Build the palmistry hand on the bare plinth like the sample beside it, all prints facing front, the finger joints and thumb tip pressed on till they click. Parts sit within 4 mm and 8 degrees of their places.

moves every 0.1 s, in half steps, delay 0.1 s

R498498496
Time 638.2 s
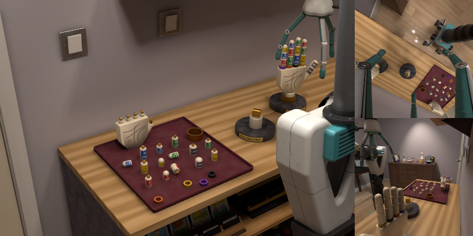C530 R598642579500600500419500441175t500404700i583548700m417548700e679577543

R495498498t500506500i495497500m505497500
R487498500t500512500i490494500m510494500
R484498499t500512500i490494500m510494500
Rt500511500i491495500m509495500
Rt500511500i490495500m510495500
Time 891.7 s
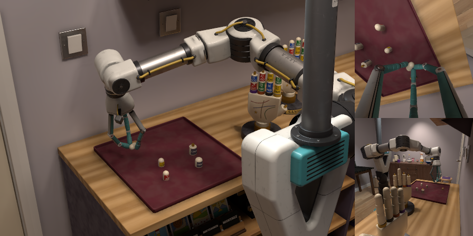C530 R463704562508599514410501543011t500476702i506502699m494502699e546616554

R531506518426498535500e603568560
R531512518426498535500e591578549
R531516518426500535500
R531518518426500535500
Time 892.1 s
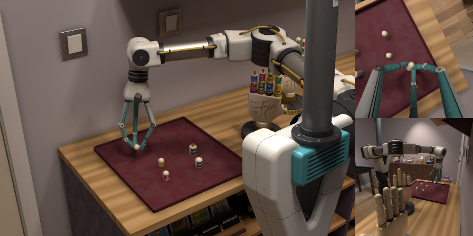C530 R467704563489596474409501541011t500476702i506502699m494502699e563625565

R531520518426500535500
R529524514433500531500
R525534510444500526500
R518536505461500520500
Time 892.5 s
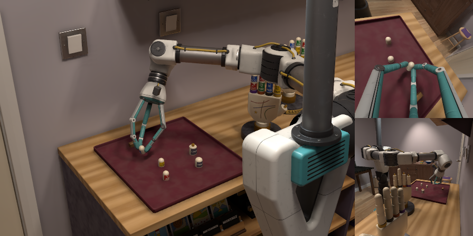C530 R470707564473575439409500541011t500476702i506502699m494502699e573640568

R509534500
R505528497
R500524496
R500518496
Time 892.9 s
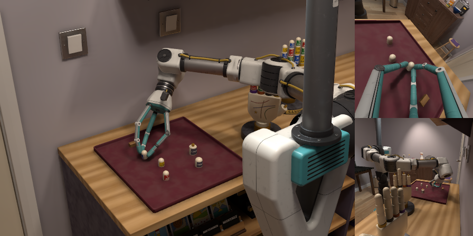C530 R472712564468564430409499541011t500476702i505502699m494502699e573649567

hold
R501504497
hold
hold
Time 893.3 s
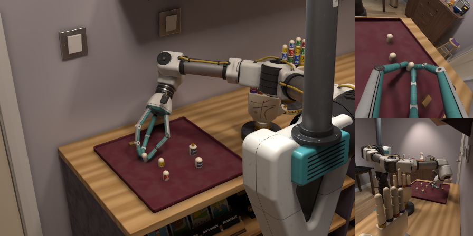C530 R472714564468564430409500541011t500476702i506502699m494502699e572650566

hold
Rt500505499i500501500m500501500
Rt500502500
Rt500499500m499500500
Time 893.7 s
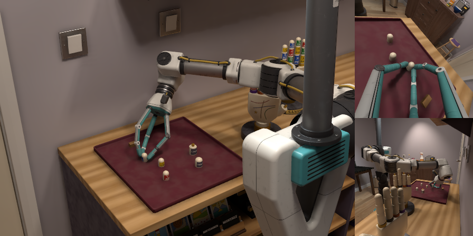C530 R472714564468564430409500541012t500476702i506503700m494503699e572650566

R499494498t500498500i501499500m499499500e490494498
R498474496t500497500i502500500m498500500e494484501
R500450496499500498500t500497500i503500500m497501500e499472503
R501436493502510486500t500496499i506503500m493504500
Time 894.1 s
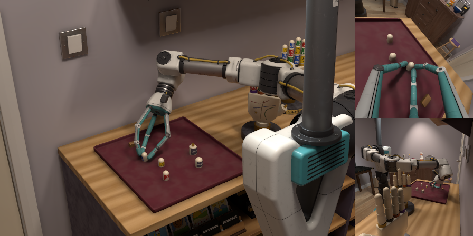C530 R471712564468564430409500541016t500473702i507503700m493503700e572649566

R503438492503524470500t500495498i513508500m487508500
R502452490506538454500t500492498i516511500m484510500
R501468488508550445500i514509500m486509500
R502480490510556439500t500498499m492505500
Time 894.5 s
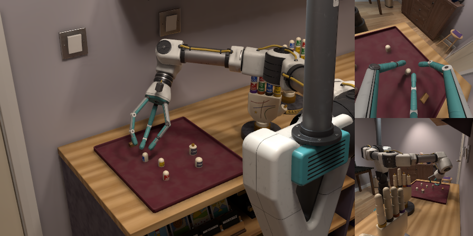C530 R472704563471570435416514553044t500465700i522512700m478512700e575642568

R499484489510562439500t500503499e496434502
R499486489513566440500t500505500
R498486487515568444500
R500488487516570447500
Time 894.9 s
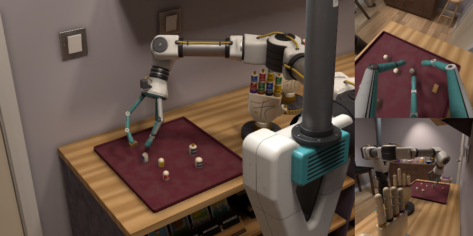C530 R472703563477583448447534578050t500468700i527515700m473516700e575632569

R498488487516572452500
R499488489517574454500e482434487
R501488488519576457500e476430483
R501490488521578461500
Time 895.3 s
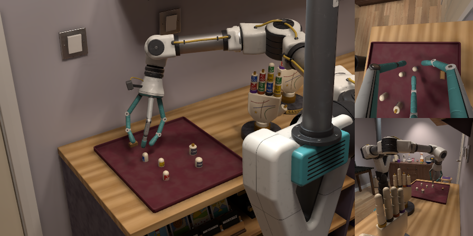C530 R473702562484592464491535593050t500469700i527515700m473516700e574621568

R500492487523578464500
R499494489524580468500
R498494487525580470500e460438469
R498494487527582473500
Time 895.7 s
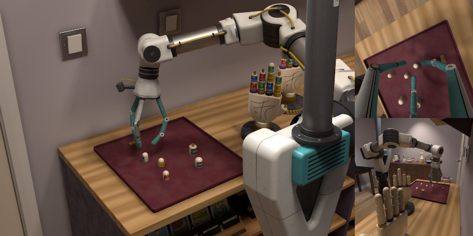C530 R473701562491598481537521590050t500469700i527515700m473516700e569610564

R498496487527578478500
R499506489523564484500
R500516491518546491500
R502514495511526495500
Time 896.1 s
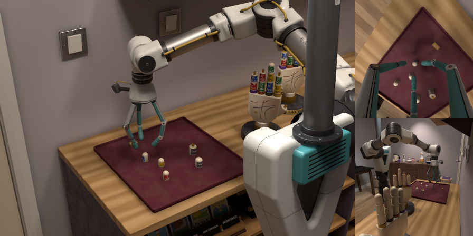C530 R473702562499600497572503570050t500469700i527515700m473516700e563601559

R502508495
hold
R501500497500502500500
hold
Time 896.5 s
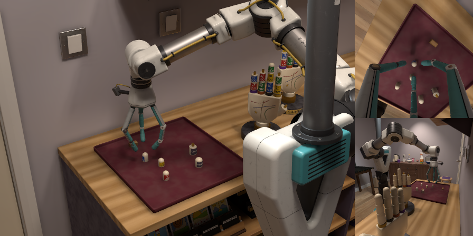C530 R474703561500600500577500564050t500469700i527515700m473516700e561600558

hold
Rt500506500i495498500m505498500
hold
Rt500506500i495497500m505497500
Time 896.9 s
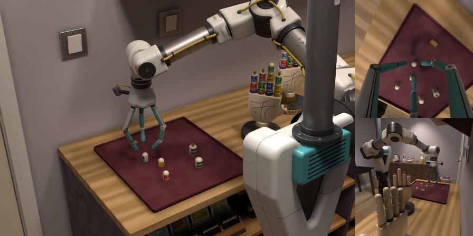C530 R474704561500600500577500564044t500472700i525514700m475515700e561600558

Rt500505500i496497500m504497500
Rt500502500i499499500m501499500
Rt500506498i493496498m507496498
Rt500501500i498499500m502499500
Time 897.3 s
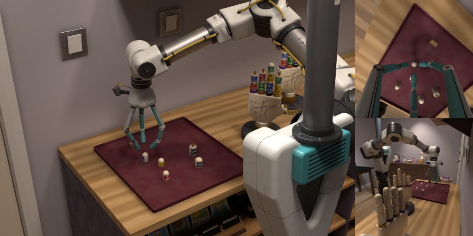C530 R474704561500600500577500564034t500478700i521512700m479512699e561600558

Rt500505499i495497499m505497499
Rt500498501i502501501m499501501
hold
Ri502501501
Rt500499500
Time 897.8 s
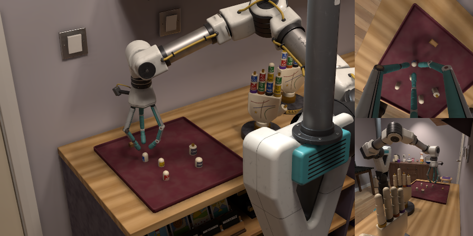C530 R474704562500600500577500564029t500479700i519511700m482511699e561600558

R498498496500498500500
R498504496500486500500
R499516498500472500500
R499532498502468499500e492522506
R501546497502472499500e488526504
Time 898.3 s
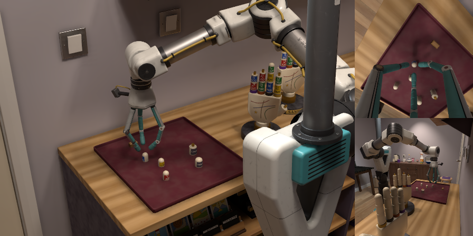C530 R474705561500600499571500570030t500478700i519511700m482511699e561601558

R501548497
R499542498
R501528497
hold
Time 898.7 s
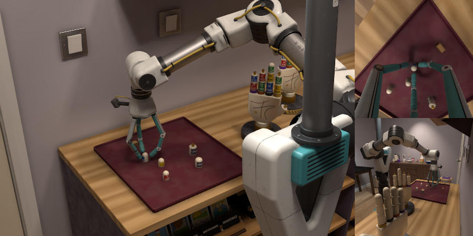C530 R474712562500600500564500576030t500478700i519511700m482511699e559604558

hold
hold
hold
Rt500506500i495497500m504497500
Rt500510500
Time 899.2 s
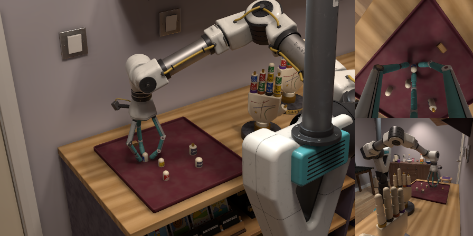C530 R474714562500600500564500577029t500479700i518511700m482511699e559605559

Rt500505500i495497500m504497500
Rt500505500i495497500m504498500
Rm504498500
Rt500505498i495497498m505497498
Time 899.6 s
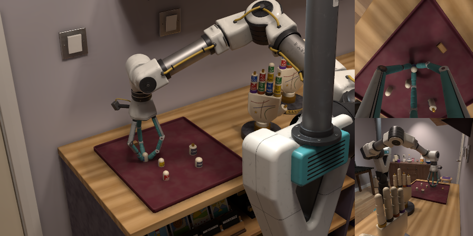C530 R474714562500600500564500577016t500487700i513507700m487508700e559605559

Rt500511495i486492493m514492494
Rt500517493i478487489m522487490
Rt500518493i477487489m523487489
hold
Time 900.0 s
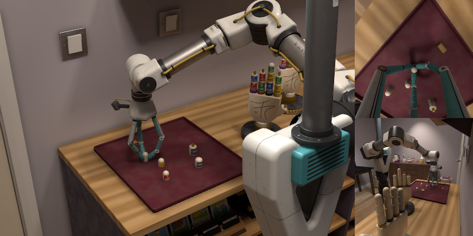C530 R474714562500600500564500576012t500489698i511506699m488507699e559605559

hold
R501474497
R506448499500498500500
R532420506501490502500
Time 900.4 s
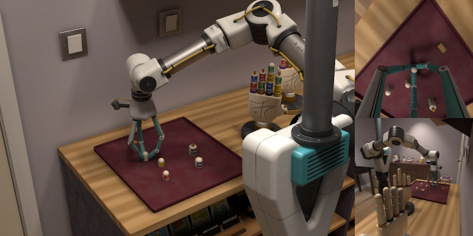C530 R474712562500600500564500577012t500489698i511507699m488507699e559605559

R563406514500482500500e578450513
R596408522500474500500e608450520
R614414528500468500500e624456521
R624422530499466498500e632466519
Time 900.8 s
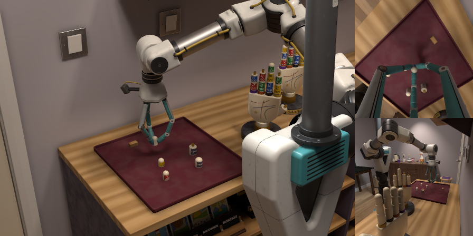C530 R484699564500600500557500582012t500489698i511507699m488507699e569598560

R628424533499464498500e634474514
R628424533499464498500e633480508
R628426533499464498500e635486502
R629426530499464498500
